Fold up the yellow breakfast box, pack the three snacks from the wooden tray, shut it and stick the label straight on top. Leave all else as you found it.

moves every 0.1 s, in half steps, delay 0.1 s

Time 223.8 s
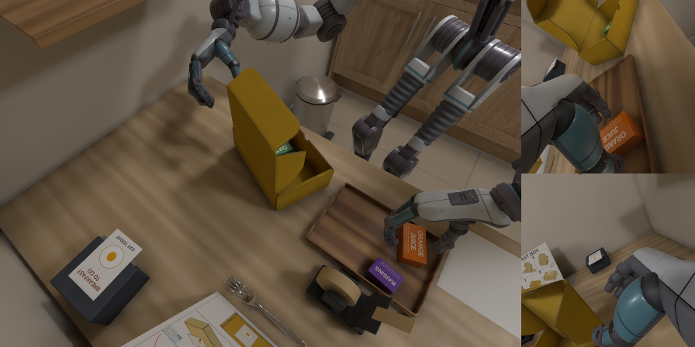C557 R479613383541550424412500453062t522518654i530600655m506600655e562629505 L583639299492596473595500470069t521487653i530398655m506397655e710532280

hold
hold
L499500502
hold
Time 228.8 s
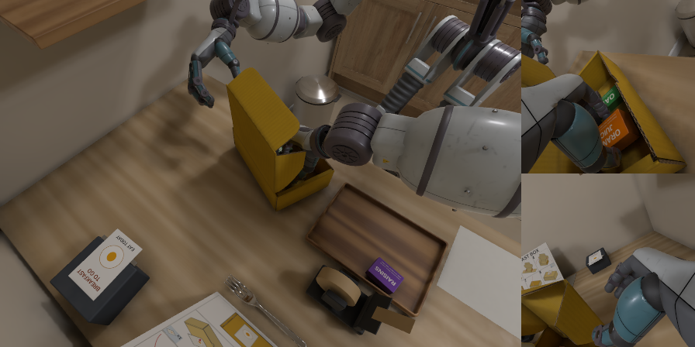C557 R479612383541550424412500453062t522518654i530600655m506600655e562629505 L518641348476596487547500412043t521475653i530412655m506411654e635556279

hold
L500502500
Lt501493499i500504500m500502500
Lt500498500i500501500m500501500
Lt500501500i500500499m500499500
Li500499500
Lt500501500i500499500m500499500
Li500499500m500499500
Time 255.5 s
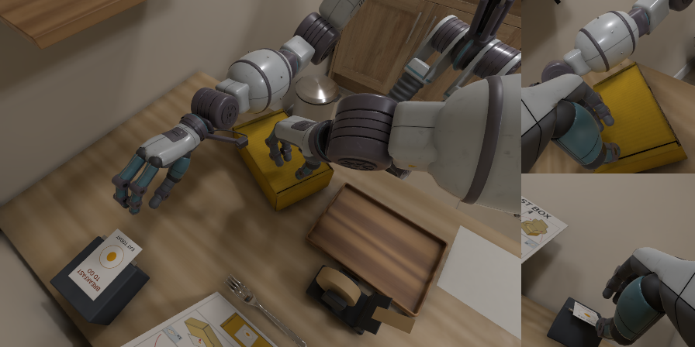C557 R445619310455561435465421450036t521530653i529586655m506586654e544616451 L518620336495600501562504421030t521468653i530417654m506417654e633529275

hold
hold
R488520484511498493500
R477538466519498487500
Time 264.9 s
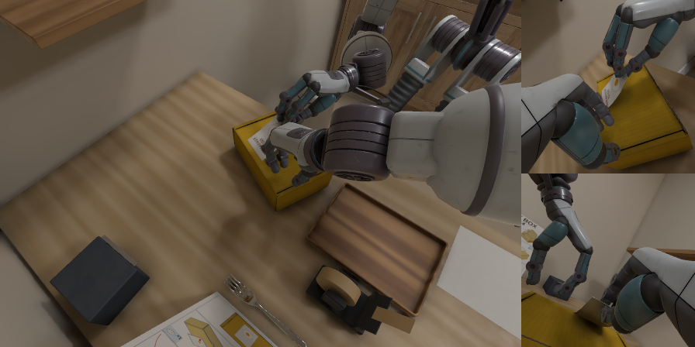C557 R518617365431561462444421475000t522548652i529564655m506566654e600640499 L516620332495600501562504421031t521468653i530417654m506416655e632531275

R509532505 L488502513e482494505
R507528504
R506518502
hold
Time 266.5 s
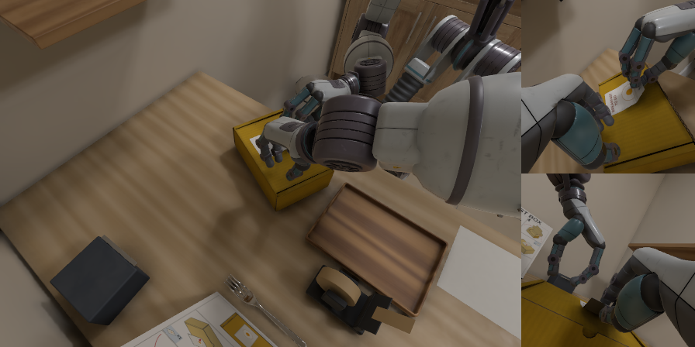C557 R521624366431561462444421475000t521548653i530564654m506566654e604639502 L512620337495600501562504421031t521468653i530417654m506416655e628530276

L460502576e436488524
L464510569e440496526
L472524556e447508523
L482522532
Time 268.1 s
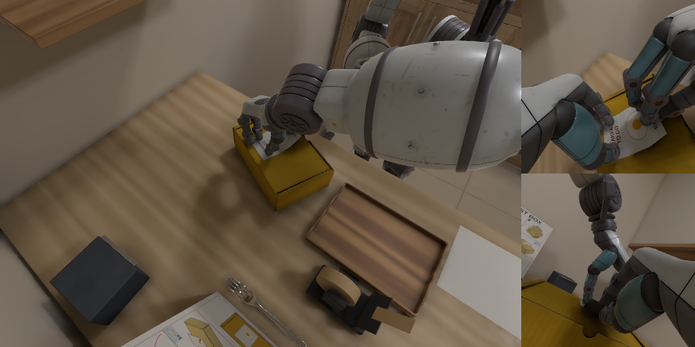C557 R521624366431561462444421475000t521547653i530564654m506566654e604639502 L502626356496600498561501421030t521467653i530417654m506416655e609530284

Rt500499500i500501500m500502500 Li500499501
R502500501t500496500i500503500m500504500e494498506
R518500510t500492500i500509500m500507500 L503510497498500499500i500498501
R538500520502500499500t500488500i500512500m500510500
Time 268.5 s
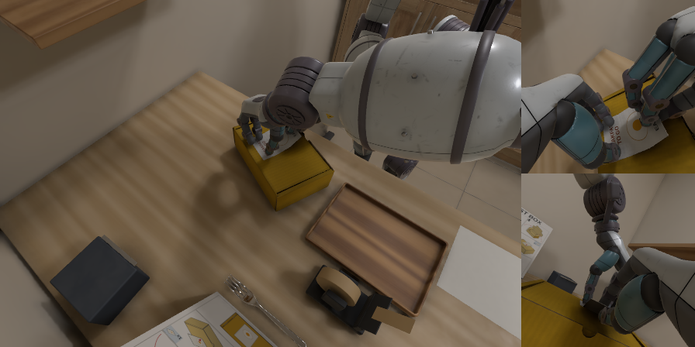C557 R521624366431561462444421475002t522545653i530566654m506569654e604639502 L502625357498600496561498421031t522468654i530417654m506416655e607528285

R562502536508498488500t499487499i500512500m500510500
R578506547515498479500t500489500m500506501e544492541 Lt500499500i499495502
R573522548518498474500t500490500e538492539 L501510498i499494502
R561538540519498472500t500488501e531494528 L501510498
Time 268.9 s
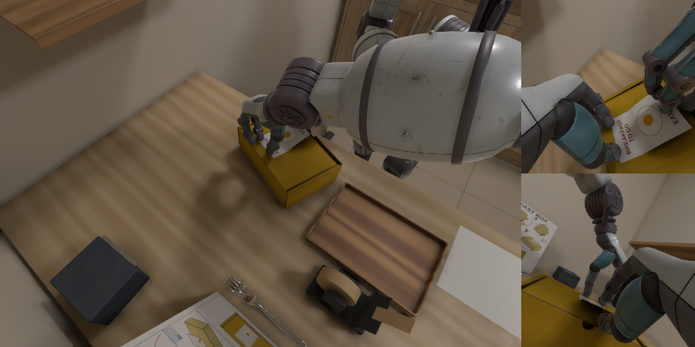C557 R532625372436568464439426471022t522538651i530580654m506580654e611638508 L502625357498600496561498421030t522468654i530420654m506416655e607528285

R524562516520498470500t499484503e508500502 L517512507i499494501e501488498
R489576495520500470500t498476506e481506480 L533510516i500497500e508482494
R475570486515500479500t498467509e477504478 L542500521i501501499e515478492
R478564491t499460512 L548508527i502503499e517486491
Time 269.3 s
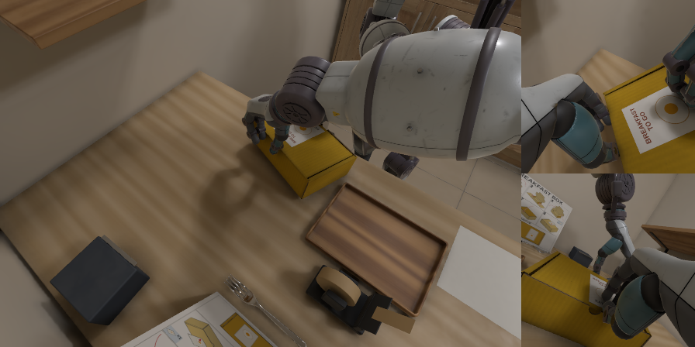C557 R540630377450582472427442463003t522557643i530581654m506580655e612638509 L505626358497600495562498421032t521467654i527413655m506416655e608526284

R493504496500500500500t499472510m500499500 L489508495501502498500t503503500i503506499e498504501
Rt500481509i500497499m500498500 Lt506505500i505508499
Rt499486506i500496499 Lt505504500i504507499
Rt499491504i500495499 Lt501501500i502501500
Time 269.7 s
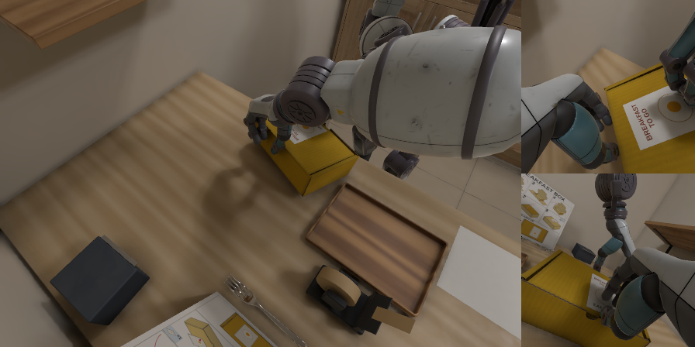C557 R540628377452583472426445462009t523550648i530580654m505579654e612638508 L505627358497600495563498422031t521468653i529416654m506416655e608526284

Rt499491504
Rt499481506i500504501m500502500 L502498501500500500500
Rt498477507m500503501 Lt500499500
Rt498474507m500502501
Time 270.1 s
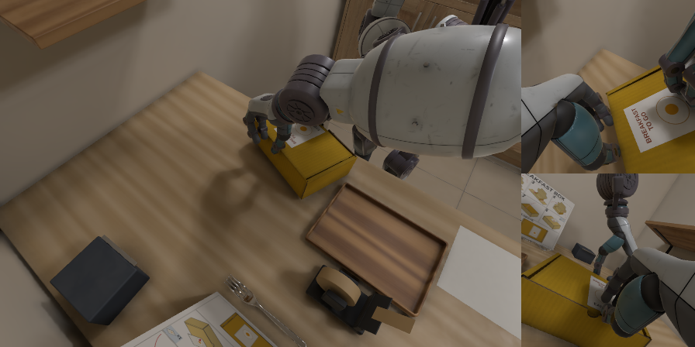C557 R540629377452583472426445462005t523553648i530576653m505579654e612638508 L505626358497600494562498422032t522468653i530417654m506416655e608525284

Rt498472507
Rt498469507 L500502500
R502516501502500499500t498468507 L498496499
R515504505504498499500t498465506 L495482496i500500501
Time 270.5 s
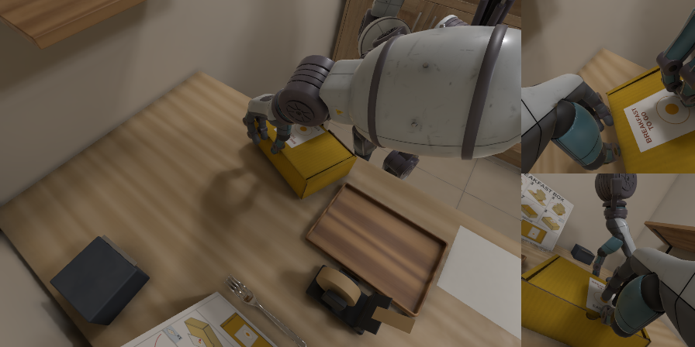C557 R540628377452583472426444462011t523550649i530580654m505581655e611638508 L505626358497600494562498422031t522468653i530417654m506416655e608525284

R533496510505496497500t497462506 L491470495
R555498517505496497500t498463504e528494525 L494472494500498500500i499500500
R569508521504496499500t500471502e539490537 L497484495501494498500
R569520519502494501500e541486544 L500490494501494498500
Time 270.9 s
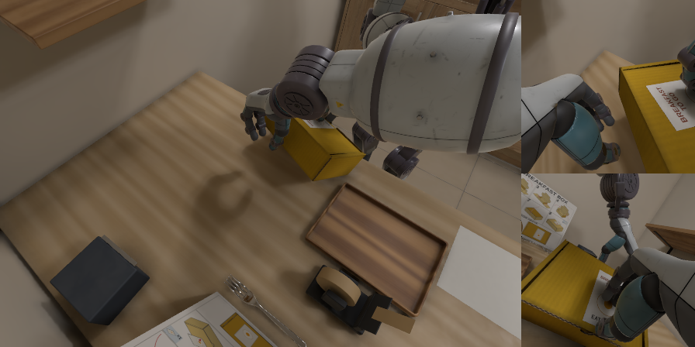C557 R546626379453584473426446459038t520523656i530580654m505581655e614637510 L504621357497600494562498422031t522468653i530417655m506416655e609523284

R556536515502494499500t501507500e535486542 L501492496501494498500i500499500
R532554506502496499500t501520499e517488534 L501492496500494500500
R507562496502496499500t501523498 L499492496500494500500
R491560489t500516498
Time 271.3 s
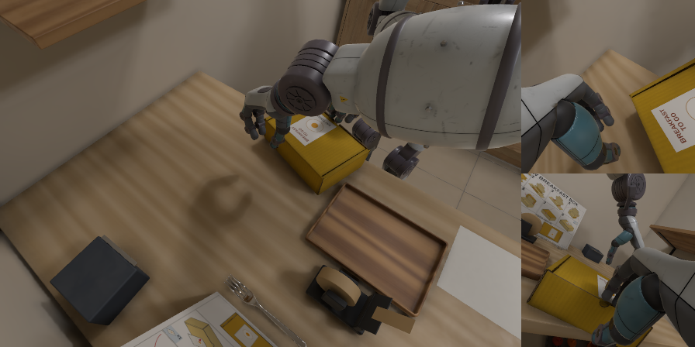C557 R557631382454584472428446456042t521519655i530580654m505582654e621635518 L504619356498600495566497425031t522468653i530416655m506416655e610521283

R480564483m501496501
R466564475m501494501
R455564469i500499501m501493501
R446562465i500496501m501494503
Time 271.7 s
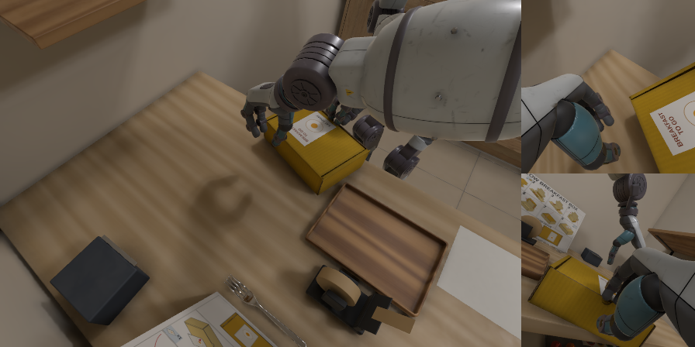C557 R556633381451582469431442457030t521535654i530584654m505585652e620634519 L505618357498600494567497426031t522468653i530416655m506416655e610521283

R445560467i500494501m501492502e454514465
R443558468i500492500e451514462
R445558468i500491499m500487500e455512463
R450558472i500489498m500485499
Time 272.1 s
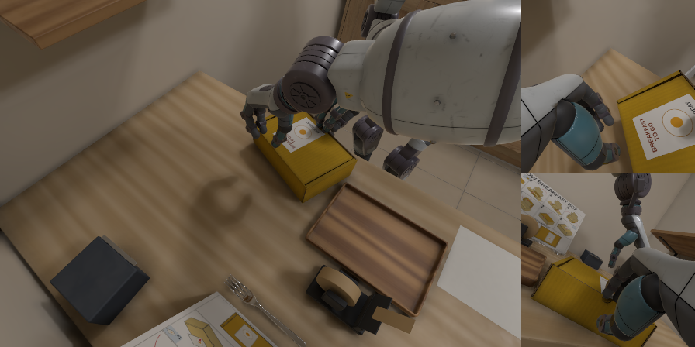C557 R548633375450581468432441457034t521535653i530587656m506591656e614637513 L505618356498600495567497426031t522468653i530416655m506416655e610521283

R457556476i500488498m500483498
R467556484i500487497m500481497
R476556489i500486497m500480497
Ri500485496m500478496
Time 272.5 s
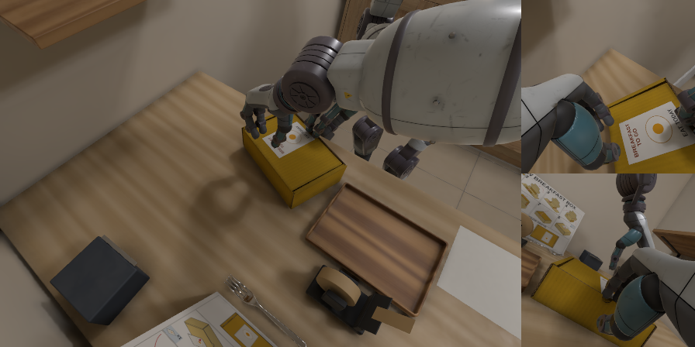C557 R542633372449580469432440457033t521535653i530586656m506591657e609638509 L505618356498600495567497426031t522468653i530416655m506416655e610521283

Ri500485496m500477496
Ri500485496m500476495
Ri500485496m501475494
Ri500485496m501474494
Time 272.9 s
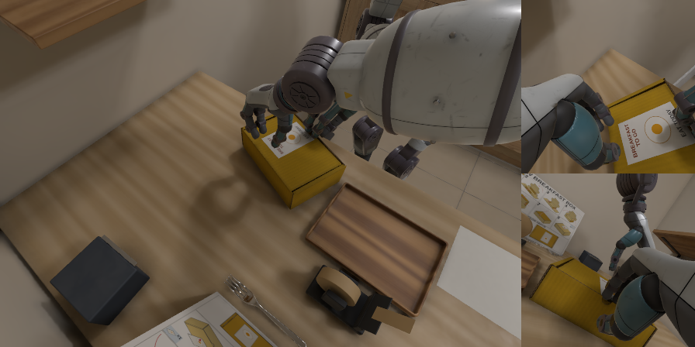C557 R541633371449580469432440457030t521535653i530584655m506588656e609638508 L505618356498600495567497426031t522468653i530416655m506416655e610521283

Ri500484496m501473493
Rm501472493 L491504495
Rm501472492 L489506495
R494562498i500484495m500471491
Rm500471491
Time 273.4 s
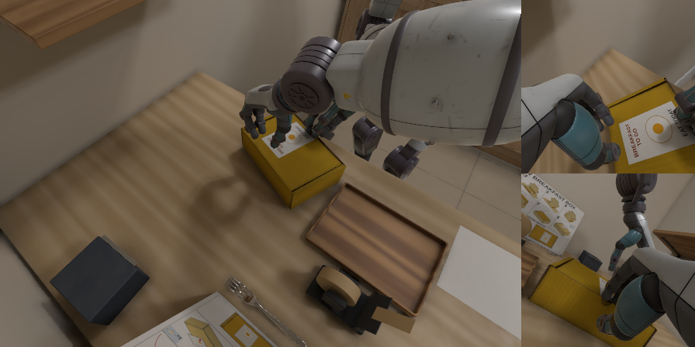C557 R541632371449580469432440457028t521535654i530582655m506586656e608638508 L504618356498600495567497426031t522468653i530416655m506416655e609521283

Ri499485495m501470490
hold
Rm501470490
hold
Rm501469489
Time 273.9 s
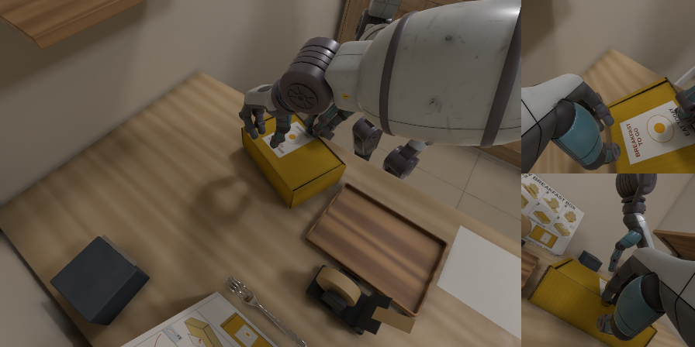C557 R541632371449580469432440457026t521535653i529580654m505584655e608638508 L504618356498600495567497426031t522468653i530416655m506416655e609521283

Ri500487497
hold
hold
Ri501488497
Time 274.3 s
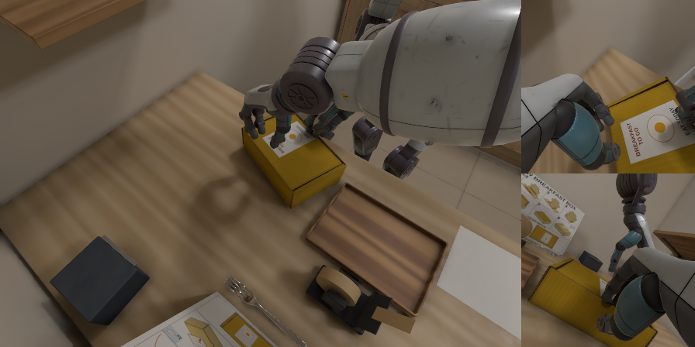C557 R541632371449580469433440456025t521535653i529579654m505583655e608638508 L504618356498600495567497426031t522468653i530416655m506416655e609521283

Ri501489497
Rm502470488
Ri501490497
R494560498
R495536496i500491498m501470488
R497512497
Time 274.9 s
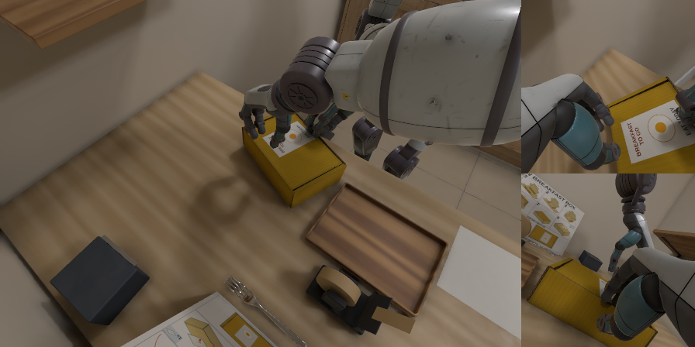C557 R541632371450581469432441457024t521535653i530578654m506582655e608638508 L504618356498600495567497426031t522468653i530416655m506416655e609521283

R497492497i500493498e486502479 L495504496
R499482502i500499500e484502483
R503480505i500504502m501488494e493500489
R513484512i500509502m500502501e506498502
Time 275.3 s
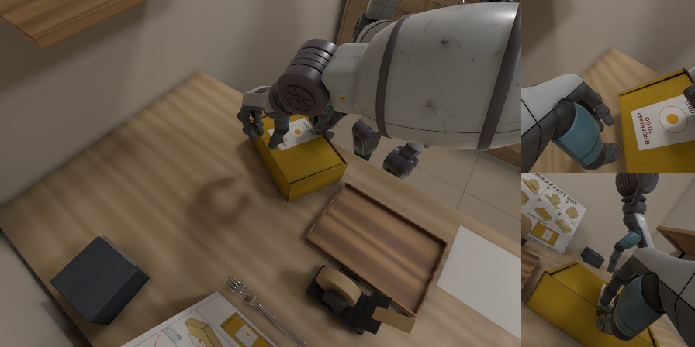C557 R540628371454584472429446455006t521535654i530570652m507554644e606639505 L503619355498600495567497426031t522468653i530416655m506416655e609521283

R530490526i500509502m499518509e520494523
R543502538m499522510e533490542
R541514538i500503501m499516506e536488547
R532518526m500512503e530490538
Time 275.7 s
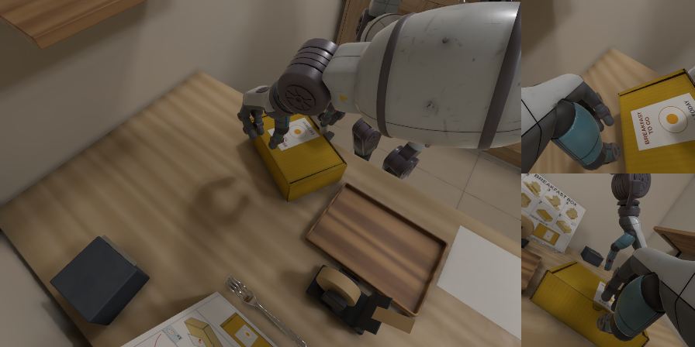C557 R547627377455585472428447455020t521536653i530579654m506572652e609638509 L503619355498600495567497426031t522468653i530416655m506416655e610521283

R519514514e516494522
hold
hold
hold
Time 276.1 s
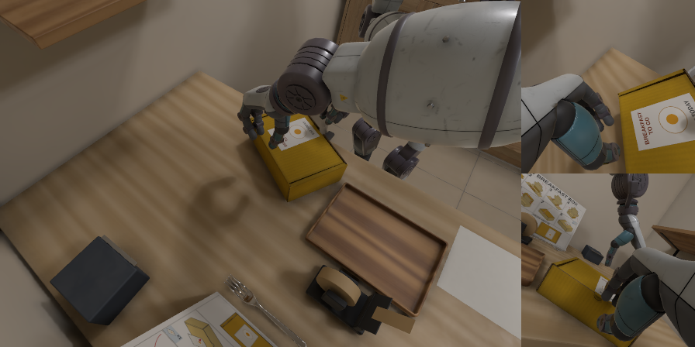C557 R550629379455585472428447455025t521535653i530580655m506580654e613637514 L503619355498600495567497426031t522468653i530416655m506416655e609521283

hold
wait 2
R499504502
hold
R502504501
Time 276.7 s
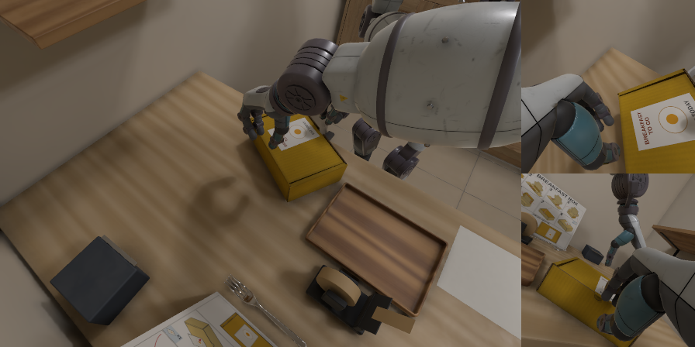C557 R550629379455585472428447455025t521535653i530580655m506580654e613637514 L503619355498600495567497426031t522468653i530416655m506416655e609521283

hold
hold
R516508503 L498502499500502500500
R539518508 L495502503500506500500
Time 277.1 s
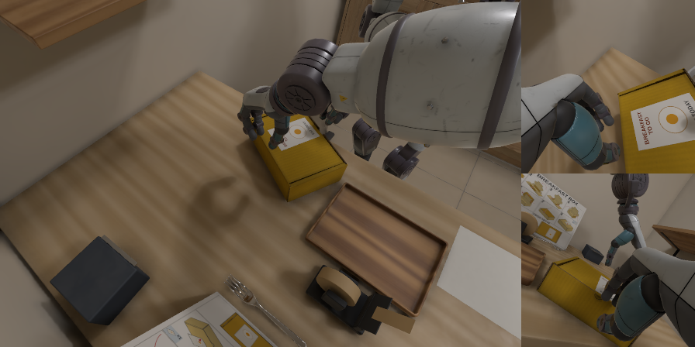C557 R550629379455585472428447455025t521535653i530580655m506580654e613636514 L503619355498600495567497426031t522468653i530416655m506416655e609521283

R544534507 L493504504500510500500
R526548504e523492522 L492502506500510500500
R502546494e501496511 L490502505500510500500
R483534488e487502496 L490504505501510498500
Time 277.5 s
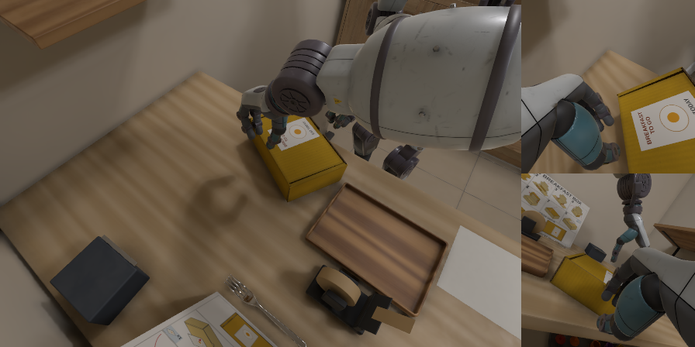C557 R557635380455585472428447455025t521535653i530580655m506580654e620635517 L502619356498600495563497422031t522468653i530416655m506416655e608523284

R472518483e479506485 L490504505501510498500
R468508482e475508480 L493504504500508500500
R466500481e473508477 L493500502499506502500
R465500483e475506480 L498502501
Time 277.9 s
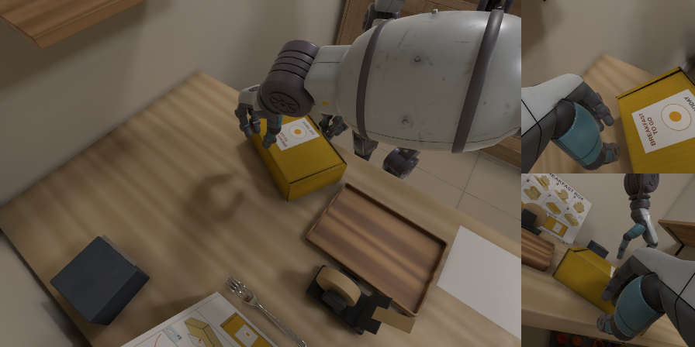C557 R552639377455585472428447455025t521535653i530580655m506580654e616636515 L500619357498600495557497418031t522468653i530416655m506416655e606525285

R464500481e472506477
R461502478e470506476
R459502477e470506474
R462500480m499502501e472504477
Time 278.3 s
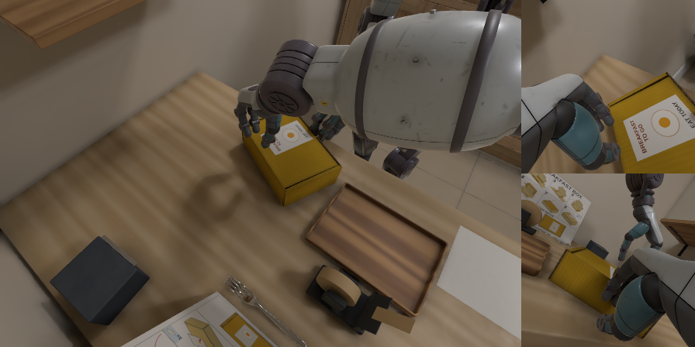C557 R545640373455585472428447455024t521535653i530580655m506579654e610637510 L500619357497600495556497417031t522468653i530416655m506416655e606526286

R468500482e472504481
R471500485
R478500489m500502500
R489500495
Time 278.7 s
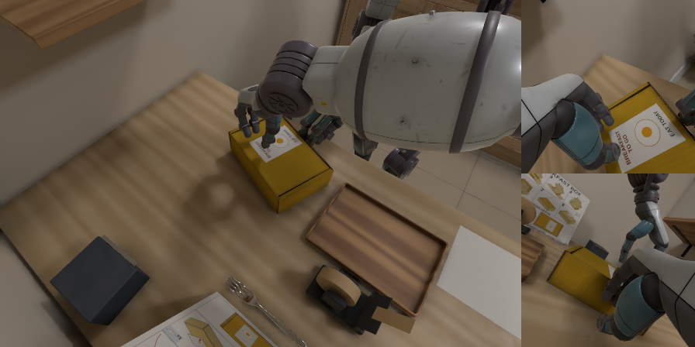C557 R538640370455585473428447455025t521535653i530580655m505580655e605638506 L500620357497600495556497417031t522468653i530416655m506416655e606526286

Rm500502500
R500500500 L500500500
hold
hold
hold
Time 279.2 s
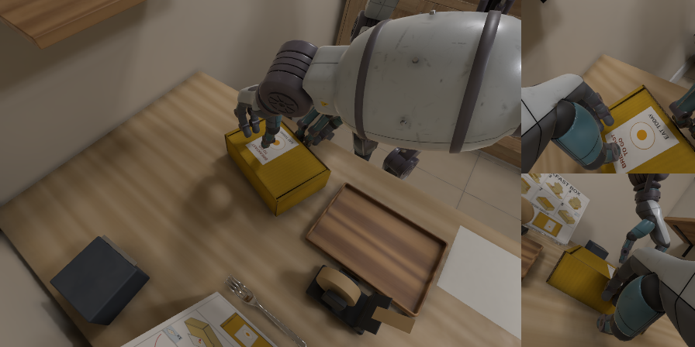C557 R536640369455585472428447455025t521535653i530580655m505581654e604638505 L500619357497600495556497417031t522468653i530416655m506416655e606526286

Rm501501501 L504500501
R498498499 L506498502
Rm501501500
L500500500
hold
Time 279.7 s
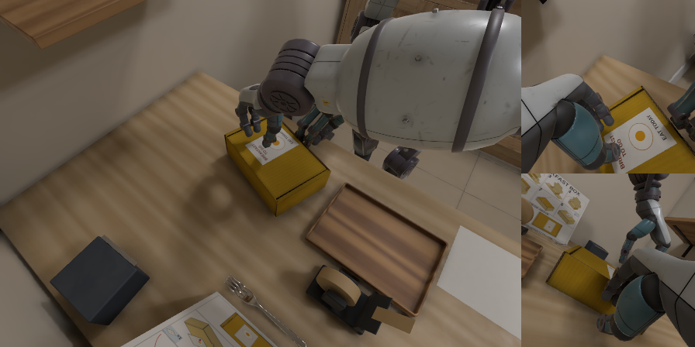C557 R536639369455585472428447455025t521535653i530580655m506581655e604638505 L500619357497600495556497417031t522468653i530416655m506416655e606525285

hold
Rm499500500 L500508494500492500500e500492500
L500518485500482500500e505488497
L501522482500478500500e507488496
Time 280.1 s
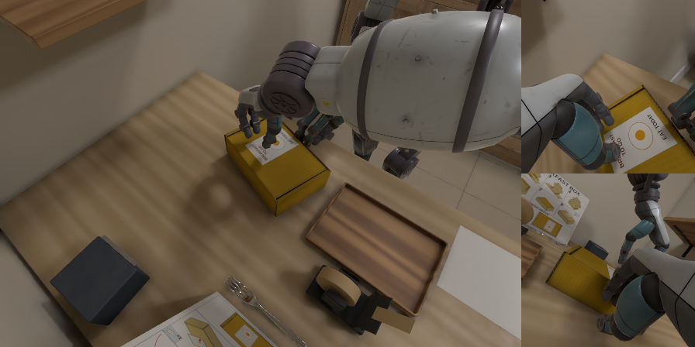C557 R536639369455585472428447455025t521535653i530580655m506581654e604638505 L500620357498600495559497420031t522468653i530416655m506416655e606525285

L501522482500480500500e503492497
L502518488500488500500
L501516496
L500512500
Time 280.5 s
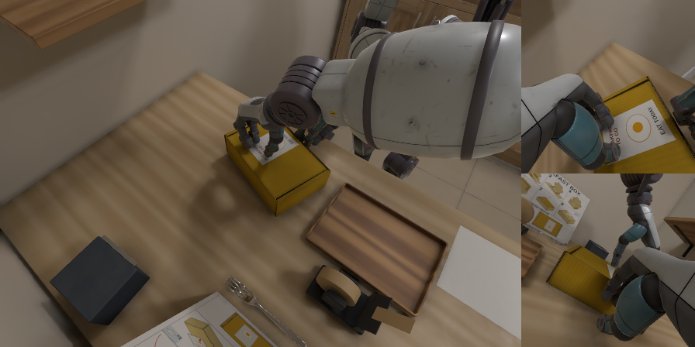C557 R536639369455585472428447455025t521535653i530580655m506581654e604639505 L501625354499600495568497427031t522468653i530416655m506416655e607524285

L500512500500500500500
L500510500
hold
hold
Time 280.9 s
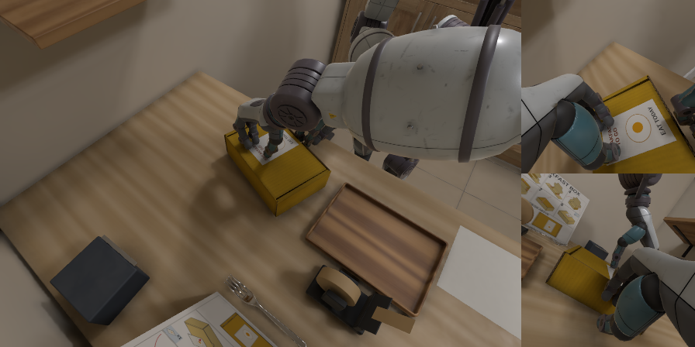C557 R536639369455585472428447455025t521535653i530580655m506581654e604639505 L500625354498600495568498427031t522468653i530417654m506416655e607525285

hold
L503512497507500504500
L507514496514500509500
L522514505i501497501
L533514516503500503500t500501501i500499500e519500491
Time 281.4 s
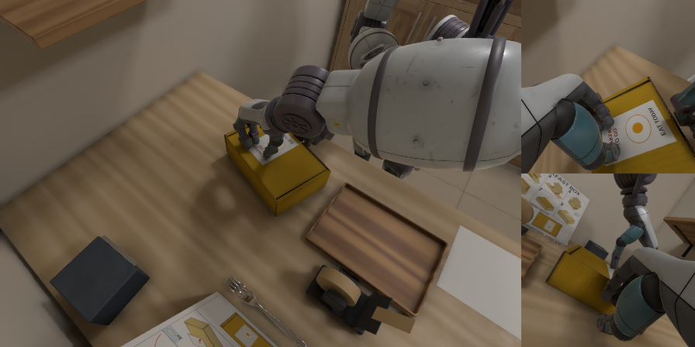C557 R536639369455585472428447455025t521535653i530580655m506581654e604639505 L500626354495600500569504427030t521467653i530417655m506416655e610528283

L540514527t502504502e512488493
L543514530t505505502e512488493
L544514528t506505502e512492493
L544514526t508506502e514494494
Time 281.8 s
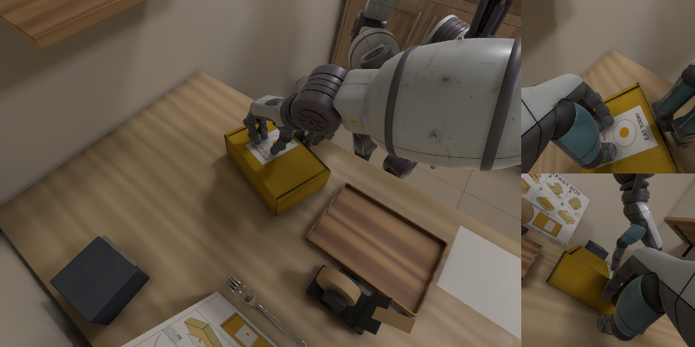C557 R536639369455585472428447455025t521535653i530580655m506581654e604639505 L507626358493600501568505427028t516465652i530416655m506416655e613526282

L544514526t508506502e514496494
L542514526t509506501e512500495
L528514517e510502495
Lt508505501
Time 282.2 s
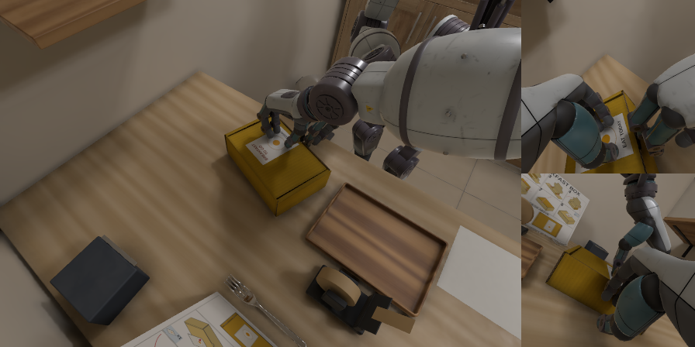C557 R536639369455585472428447455025t521535653i530580655m505581654e604638505 L515626363493600501568505427031t519467653i530416655m506416655e616523281

L504512501
Lt506504501
hold
L502510501t501500501i500502500m500503500
L499494502t498496500i500505500m500506499
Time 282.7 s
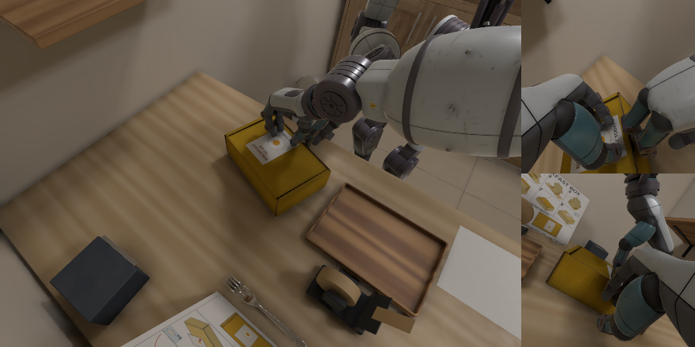C557 R536639369455585472428447455025t521535653i530580655m505581654e604638505 L516626364494600501568505427033t524469653i530416655m506416655e616523280

L491478501t498495500i500505500m500506500
L468470488497500497500t498494500i500505500m500505500
L446474471490500493500t499495500i500504500e463476518
R500502500m501500501 L433490459t499499500i500501500e458490521
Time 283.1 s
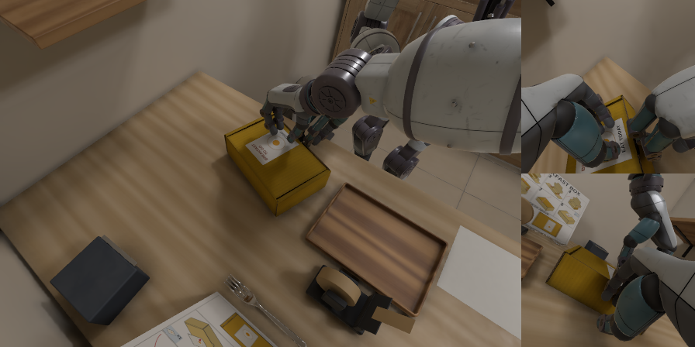C557 R536639369455585472428447455025t521535653i530580655m505580654e604639505 L514622363495600500568504427022t522465654i530421655m506423655e615521281

L430502456t500495498i500503499m500502499
L452518466498500499500t500498500i500501500m500501500
L473522479t500497500i500502500m500501500
L490526493t500495499i500503499m500501499
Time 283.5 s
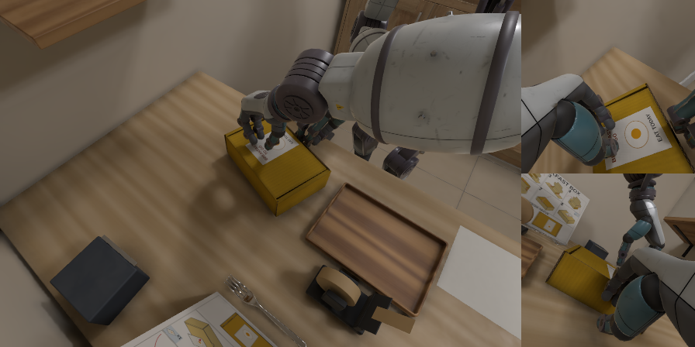C557 R536639369455585472428447455025t521535653i530580655m506580655e604638505 L501622355498600497568499427015t522460653i530425654m506425654e608523284

Rm499501500 L498528499t500499500i501500500m500499500
L501520502t500501500i500499500
L504510501t500503501
L518510510i500496502
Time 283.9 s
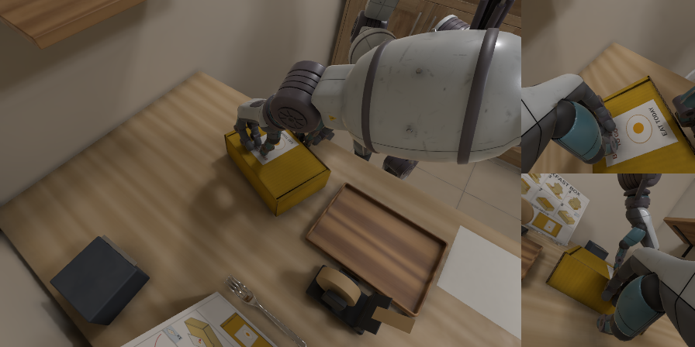C557 R536639369455585472428447455025t521535653i530580655m506581655e604638505 L500626354497600496568499427011t522458653i530427653m506425654e607525285

L532510518t500503501e508488494
L542512526t501503501i501495502e511484493
L544512528e510486495
L546512529t501501500i501495501e510488495
